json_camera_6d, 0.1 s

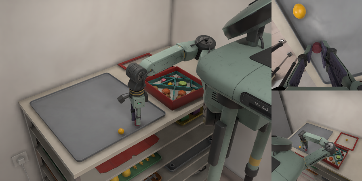R 6 132 1302, 1 83 55, -26 -53 81, 23. Base. Camera 868, -1 -83 -55
{"arm": {"position": [0.006, 0.132, 1.302], "rotation": [-0.966, 0.153, -0.207, -0.257, -0.534, 0.806], "gripper": 0.023}, "base": [0.000, 0.000, 0.000]}

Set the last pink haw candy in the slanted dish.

{"arm": {"position": [0.008, 0.122, 1.299], "rotation": [-0.970, 0.146, -0.196, -0.244, -0.536, 0.808], "gripper": 0.020}, "base": [0.000, 0.000, 0.000]}
